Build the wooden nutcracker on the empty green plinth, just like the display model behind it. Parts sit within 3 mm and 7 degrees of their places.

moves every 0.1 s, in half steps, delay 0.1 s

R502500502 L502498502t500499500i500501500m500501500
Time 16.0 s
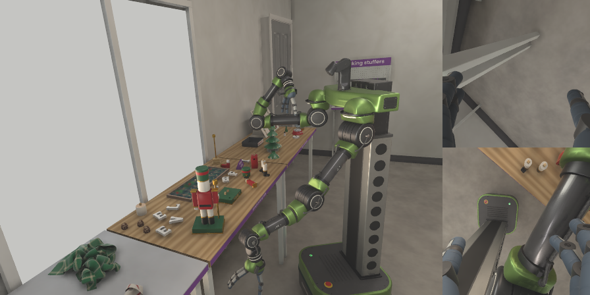C517 R596582668498600499473501596126t500425646i512574647m488566649e550599697 L505745496457588480589545504126t500575645i512426647m488426647e589660538

R500492502497500496500 L511496504500498502500t500491500i500509500m500509500
R494476503496500488500 L522494509501498504500t500488500i500512500m500512500
R489456506494498475500 L542488521503494508500t500489500i500511500m500511500
R481438507490498463500 L563482534504492510500t500489500i500511500m500511500
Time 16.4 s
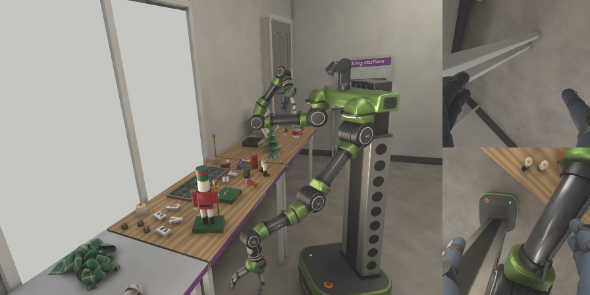C517 R596580668501600497473503596126t500425646i512574647m488573647e550599697 L507744496456587480589546505113t500566646i512436647m488436647e591662539

R481424507482490452500 L584476555507488515500t500489500i500511500m500511500
R485414507471480446500t500501500i500499500m500499500 L600470574512484520500t500489500i500511500m500511500
R493410507460470446500t500509500i500491500m500491500 L607464596516480524500t500489500i500511500m500511500
R503406508449464450500t500512500i500488500m500488500 L608460612520476525500t500489500i500511500m500511500
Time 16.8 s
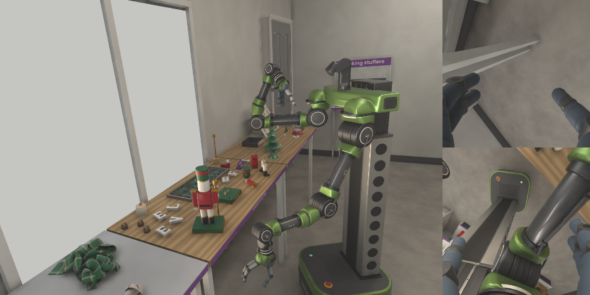C517 R594568669526596488470520593126t500426646i512573647m488573647e550600698 L519741505450584480584552513088t500553646i512448647m488448647e608676546

R510404509442464455500t500511500i500489500m500489500 L604458624523474527500t500489500i500511500m500511500
R510402511435466460500t500510499i500490499m500490499 L598458634527472526500t500489500i500511500m500511500
R509398515431470463500t500511500i500489500m500489500 L588458639533474525500t500489500i500512500m500512500
R507392519427474464500t500511500i500489500m500489500 L581458643536474522500t500496499i500503499m500503499
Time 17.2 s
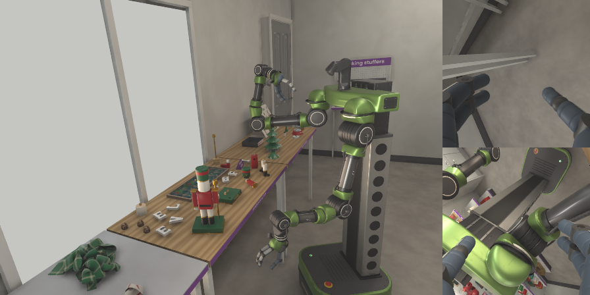C517 R595551670555576465462559571098t500442646i512557647m488557647e553604704 L536734526441579482572561534060t500539646i512462647m488462647e637687559

R504388524425478466500t500512500i500488500m500488500 L575458646542474519500t500485497i500512498m500512498
R500384526423482466500t500511500i500489500m500489500 L571458646543476515500t500497500i500502500m500502500
R493380532423486466500t500511500i500489500m500489500 L569458647546478510500t500486498i500511499m500511499
R486376537423492464500t500512500i500488500m500488500 L567460647550480506500t500503501i500499501m500499501
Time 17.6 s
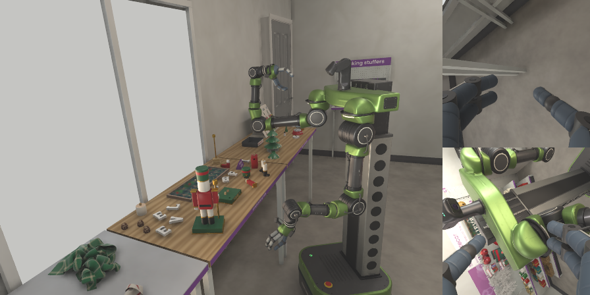C517 R595533674571547447470588537072t500455646i512544647m488544647e555608709 L547727549436576491560558555044t500530645i512469646m488469646e655689565

R477374544423496462500t500512500i500488500m500488500 L567460647551482502500
R466374550424502460500t500505499i500496499m500496499 L567460647550486498500
R457374556426506458500t500516497i500488498m500488498 L567460645550488494500
R446376562428510455500t500505499i500496499m500496499 L567460645549492490500
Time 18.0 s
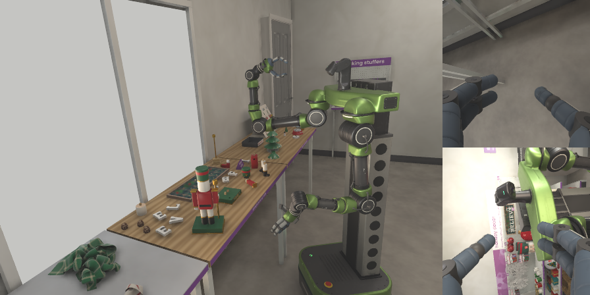C517 R590512681576507436489599498051t500466645i512534646m488534646e557611712 L557721572436577504554541574047t500533645i512468647m488468647e668687566

R438382565430514455500t500515497i500488498m500488498 L567458645546494486500
R428390567433518452500t500495501i500502501m500502501 L565458647546498484500
R429406563444518455500 L565460645542500483500
R434424554455518461500 L564462641537502482500
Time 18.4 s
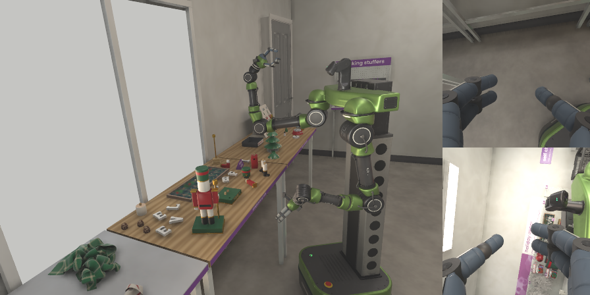C517 R581496691569470434508594466037t500473644i512527646m488527646e558613714 L566715592441578519554521582048t500533645i512468647m488468647e673686564

R451448537469514471500t500496501 L558466626532502484500
L548470605524504486500
R489486508m500501500 L535478575517502491500
L521488543511502494500
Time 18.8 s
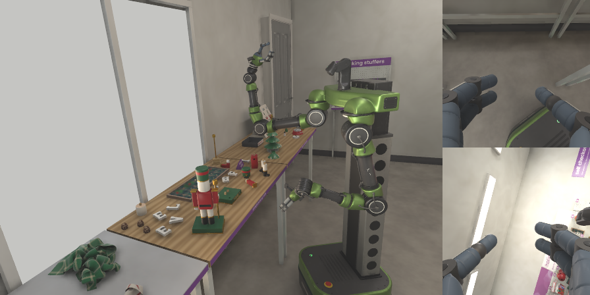C517 R573487697558450436519585450048t500467645i512531646m488531647e559614716 L575710612447579531555504583048t500533645i512468647m488468647e676685559

hold
R504498497
hold
hold
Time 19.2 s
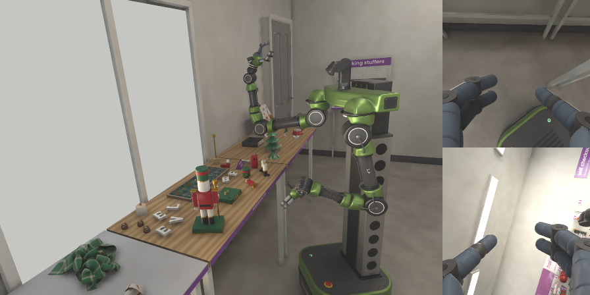C517 R572487697558449437519584449048t500467645i512531646m488532646e559614716 L576709615449579535556500583048t500533645i512468647m488468647e675685557

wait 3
R507498495
L504498497
R507496495
hold
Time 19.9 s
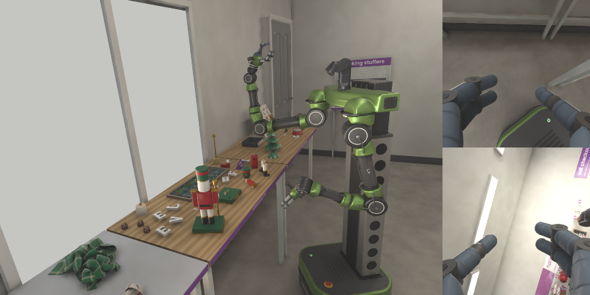C517 R573487697558449437519584450048t500467645i512531646m488532646e559614716 L576709615449579535556500583048t500533645i512468647m488468647e676685557

hold
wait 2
R504496497 L502496500
R504490497e500492498 L502490500e498490500
R504478497e500482498 L500478500e498480500
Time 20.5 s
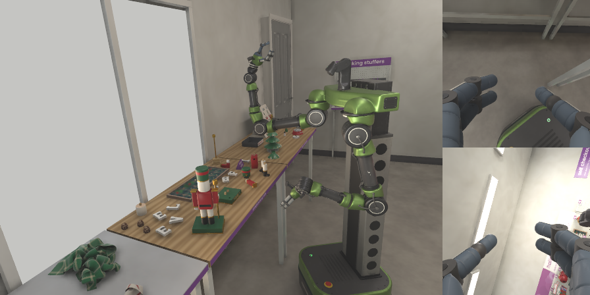C517 R573486697558449437519584449048t500467645i512531646m488532646e559614716 L577709615449579535556500583048t500533645i512468647m488468647e676685557

R504466497e500470498 L500466498e498466500
R506454497e500458498 L502454498e498456500
R506444497e500448498 L502444498e498450500
R505432495e498436498 L502434500e496446501
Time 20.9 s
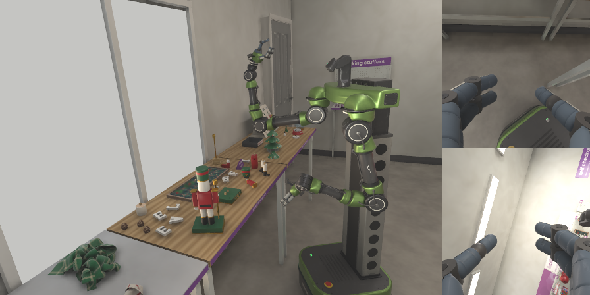C517 R573480697558449437519584449048t500467645i512531646m488532646e559608716 L576703615449579535556500583048t500533645i512468647m488468647e676679557

R503432495e498436498 L502432500e496444501
R503432495e498436498 L502432500e496444501
R504440497e500444498 L502440498e498444500
R504442497e500444498 L502442498e498444500
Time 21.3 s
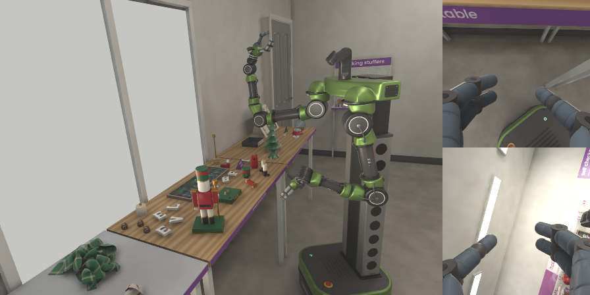C517 R573471697558449437519584449048t500467645i512531646m488532646e559600716 L576693615449579535556500583048t500533645i512468647m488468647e675672557

R504442497e500446498 L502442498e498444500
R504442497e500446498 L502444500e498444500
R504440497e500444498 L502442500e498444500
R504442497e500446498 L502444500e498444500
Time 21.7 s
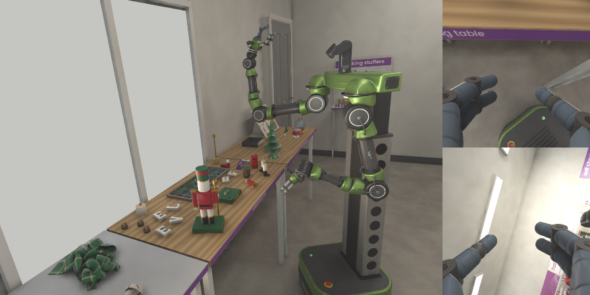C517 R573462697558449437519584449048t500467645i512531646m488532646e559591716 L576685615449579535556500583048t500533645i512468647m488468647e675664557

R504444497e500446498 L502444498e498444500
R506446497e500448498 L502446498e498444500
R506442497e500446498 L502444498e498444500
R506442497e500446498 L502444498e498444500
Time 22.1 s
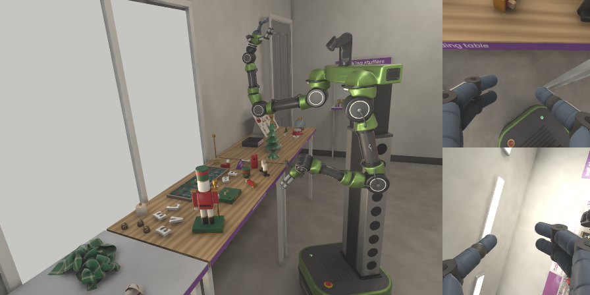C517 R573453697558449437519584449048t500467645i512531646m488532646e559582716 L576676615449579535556500583048t500533645i512468647m488468647e675655557

R504440497e500444498 L502440498e498444500
R504442497e500446498 L502442498e498444500
R504442497e500446498 L502442500e498444500
R503442495e500446498 L502442500e498444500
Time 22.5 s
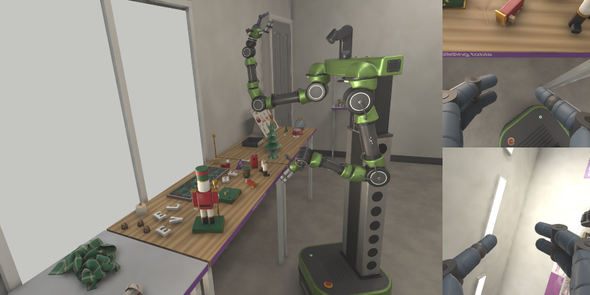C517 R573443697558449437519584449048t500467645i512531646m488532646e559571716 L576666615449579535556500583048t500533645i512468647m488468647e675644557

R503442495e500446498 L502442500e498444500
R503444495e500446498 L502444498e498444500
R504442497e500446498 L502444498e498444500
R504444497e500446498 L504444497e500444500
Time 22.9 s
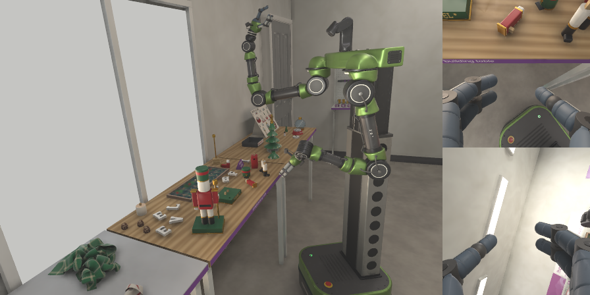C517 R573436697558449437519584449048t500467645i512531646m488532646e559565716 L576658615449579535556500583048t500533645i512468647m488468647e675637557

R506442497e500446498 L504444497e498444500
R506444497e500446498 L504444499e498444500
R506444497e500448498 L502446500e498444500
R504450497e502454498 L502452500e500442500
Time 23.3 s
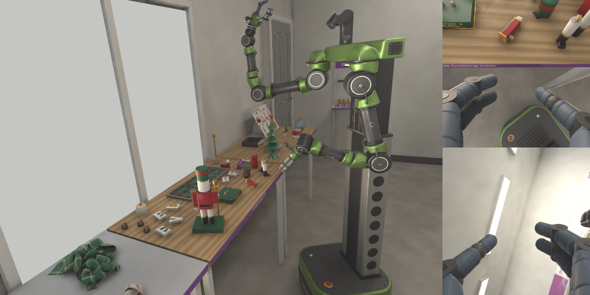C517 R573427697558449437519584449048t500467645i512531646m488532646e559556716 L576650615449579535556500583048t500533645i512468647m488468647e675629557

R504460497e502462498 L502460498e502448500
R504472497 L502472498e500462500
hold
hold
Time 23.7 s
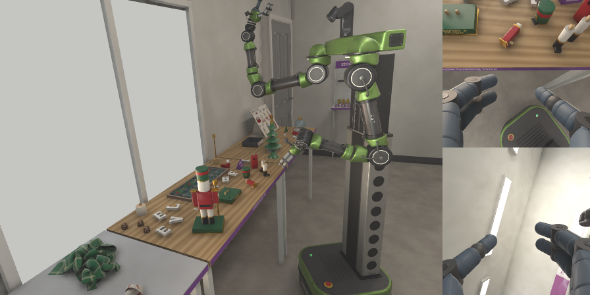C517 R573421697558449437519584450048t500467645i512531646m488532646e559549716 L576644615449579535556500583048t500533645i512468647m488468647e676620557

hold
hold
hold
R481490507494500487500 L497502519
R455486522485500470500 L489508542
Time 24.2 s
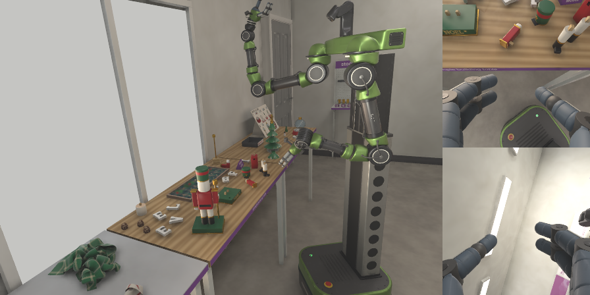C517 R573421697558449437519584449048t500467645i512531646m488532646e559549716 L576643616449579535556500583048t500533645i512468647m488468647e676619557

R418488540476500451500 L478516577498500500500
R388496557467500437500 L471522602498500498500
R364512570463500427500 L466528621
R352528576461500423500 L462530634
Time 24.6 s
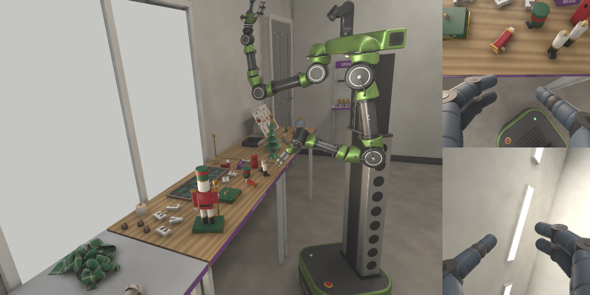C517 R559419704542428445539569439048t500467645i512531646m488532646e560554715 L573646627449579533556501583048t500533645i512468647m488468647e669621557

R352548576461500423500 L461532640
R358564573461500425500 L461532642
R364582570463500427500 L464530638502500502500
R369596565465502427500 L465528632
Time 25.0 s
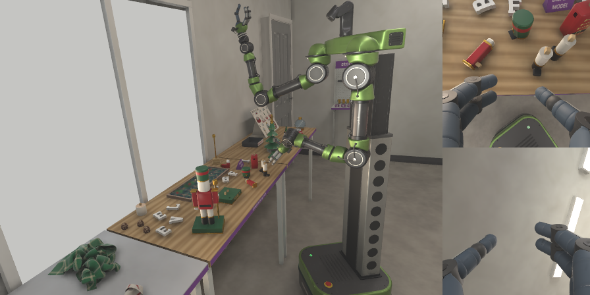C517 R535426716508408463561534429048t500467645i512531646m488532646e564564714 L566652649450580533556501583048t500533645i512468647m488468647e654623563

R376610559470508428500 L470524612503502504500
R384620556474514429500 L476518589
R393632552480522430500 L485512557
R403638551486526431500
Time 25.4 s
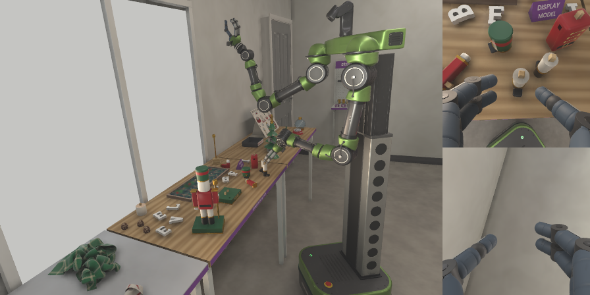C517 R514444727470407479564497423048t500467645i512531646m488532646e568574712 L561656666449579534556501583048t500533645i512468647m488468647e643622573

R415646549493532432500
R427652549497532432500
R439658549499534431500
R452662551501534431500
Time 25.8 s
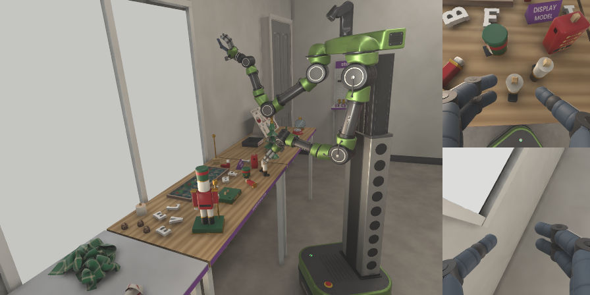C517 R499467735436424490545473415048t500467645i512531646m488532646e573583710 L561656669449579534556501583048t500533645i512468647m488468647e641622575

R464666549503532431500
R475670547503530431500
R487672543503526431500
R499674541501524431500
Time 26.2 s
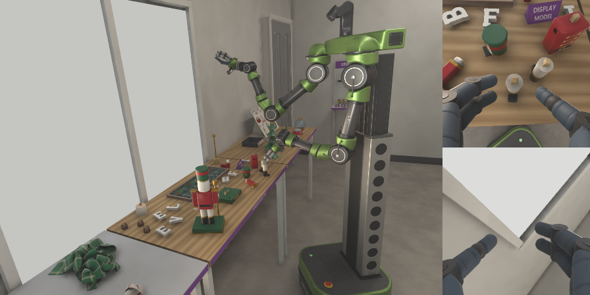C517 R492498745410456504514462409048t500467645i512531646m488532646e580592707 L560656669449579534556501583048t500533645i512468647m488468647e641622575

R512674536501522433500
R522674533499522433500
R533674529499520433500
R543672525499518433500
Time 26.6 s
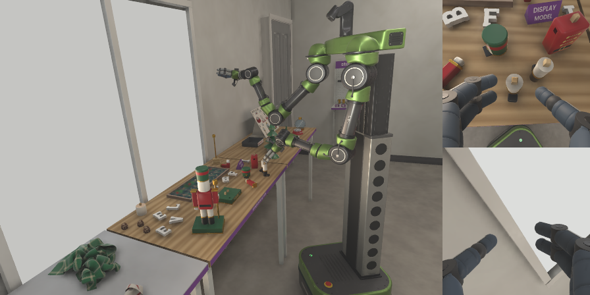C517 R493523750402486514492461408048t500467645i512531646m488532646e584597705 L560656669449579534556501583048t500533645i512468647m488468647e641622575

R554670521499516431500
R564666518499516431500
R575662514499514431500
R585658508497512432500
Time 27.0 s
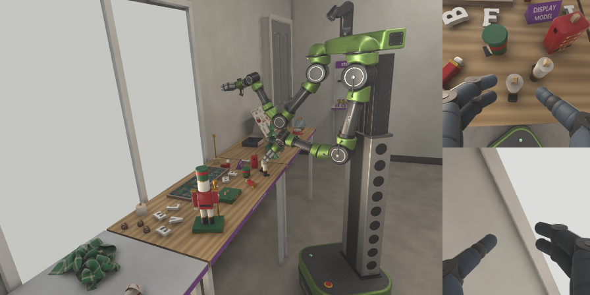C517 R501551754405522523471468410048t500467645i512531646m488532646e591603702 L560656669449579534556501583048t500533645i512468647m488468647e641622575

R594654502497512432500
R601648497494510430500
R610640492492508430500
R613630487491508433500
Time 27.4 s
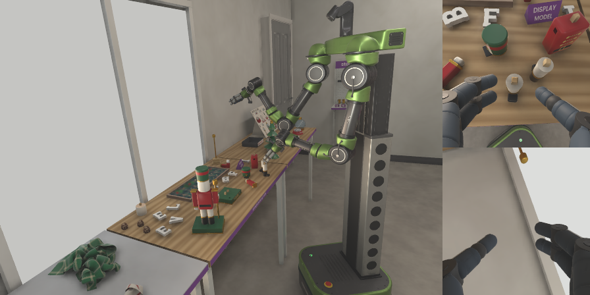C517 R518579755424559527454481413048t500467645i512531646m488532646e600610698 L560656669449579534556501583048t500533645i512468647m488468647e641622575

R605612484492506440500
R591590485492504451500
R563556487494502466500
hold
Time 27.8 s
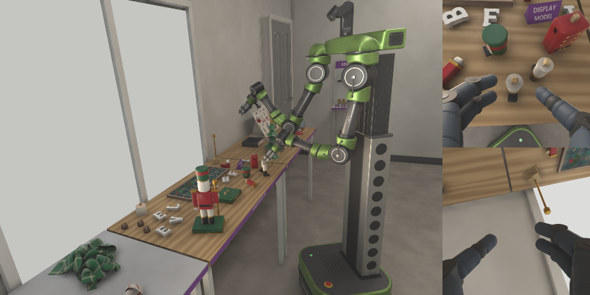C517 R532594753443578526448491415048t500467645i512531646m488532646e605613695 L561656669449579534556501583048t500533645i512468647m488468647e641622575

R515510495
hold
hold
hold
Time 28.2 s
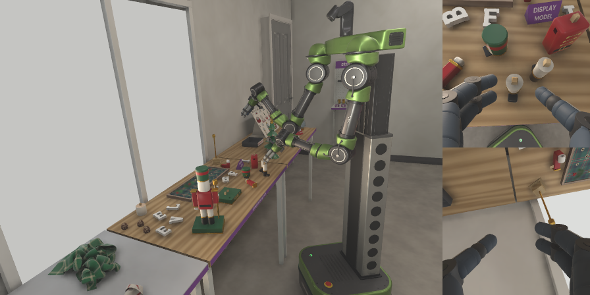C517 R535597753447581526448493415048t500467645i512531646m488532646e606613694 L560656669449579534556501583048t500533645i512468647m488468647e641622575

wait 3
R502496500
hold
hold
R502498498
hold
hold
L494520501
L487540504
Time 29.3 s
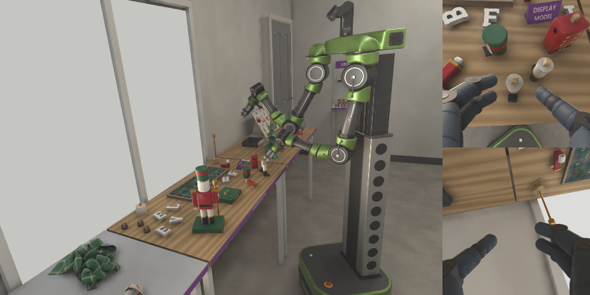C517 R534597753447581526448493415048t500467645i512531646m488532646e606613695 L560656669449579534556501583048t500533645i512468647m488468647e641622575

L481558507
L481562509502500500500
L483556509
L487544506
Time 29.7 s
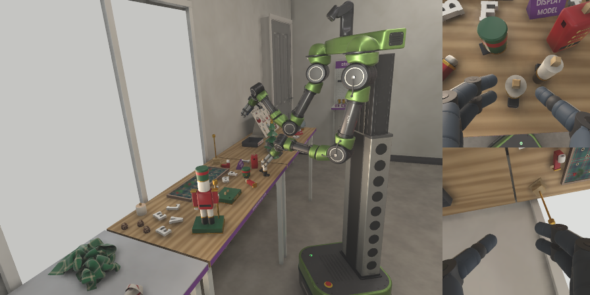C517 R534597753447581526448493415048t500467645i512531646m488532646e606613695 L557666671449579535556500583048t500533645i512468647m488468647e638621577

L492528503
hold
hold
Lt500496500i500504500m500504500
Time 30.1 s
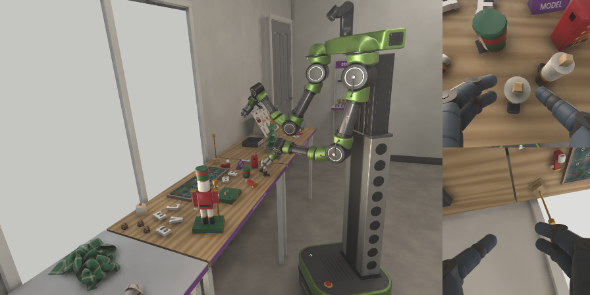C517 R534597753447581526448493415048t500467645i512531646m488532646e606613695 L556670671449579535556500583048t500533645i512468647m488468647e637621578

Lt500488500i500512500m500512500
Li500512500m500512500
Lt500488500i500512500m500512500
Lt500488500i500513500m500513500
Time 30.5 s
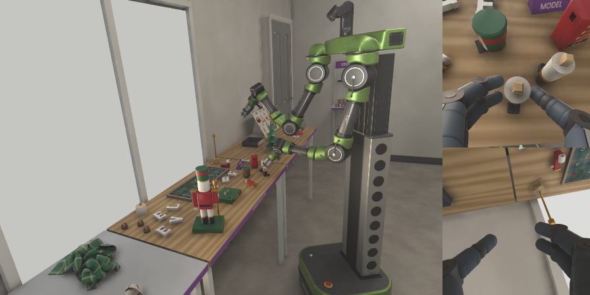C517 R534597753447581526448493415048t500467645i512531646m488532646e606613695 L556670671449579535556500583028t500523645i512478647m488478647e637621578

Lt500497499i500502499m500502499
Lt500495498i500503498m500504498
Lt500492496i500505497m500506497
hold
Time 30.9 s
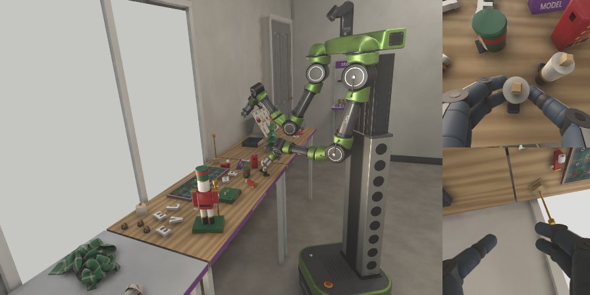C517 R534597753447581526448493415048t500467645i512531646m488532646e606613695 L556670671449579535556500583022t500520645i512481647m488480647e637621578

Lt500492497i500507498m500508498
hold
hold
L502480498
